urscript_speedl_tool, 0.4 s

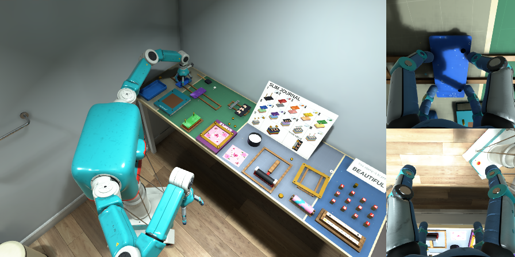R -42 946 374, 1 100 0, -4 0 100, 126, tips 0 -73 123, 72 0 123, 0 72 123, -72 0 123. L -79 1170 1417, -1 100 0, 100 1 -5, 72, tips 0 43 123, 43 0 124, 0 -43 123, -43 0 124. Base. Camera 1194, 0 77 63, 100 1 0

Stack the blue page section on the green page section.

speedl(in_tool([0.000, 0.000, 0.000, 0.00, 0.00, 0.00]), a=5) # right
rq_move(0) # right
set_thumb([0.000, 0.000, 0.000]) # right
set_index([0.000, 0.000, 0.000]) # right
set_middle([0.000, 0.000, 0.000]) # right
set_ring([0.000, 0.000, 0.000]) # right
speedl(in_tool([0.000, -0.001, 0.001, 0.00, 0.00, 0.00]), a=5) # left
rq_move(147) # left
set_thumb([0.000, -0.071, -0.026]) # left
set_index([-0.082, 0.000, -0.039]) # left
set_middle([0.000, 0.088, -0.037]) # left
set_ring([0.086, 0.000, -0.040]) # left
set_base([0.000, 0.000, 0.000])
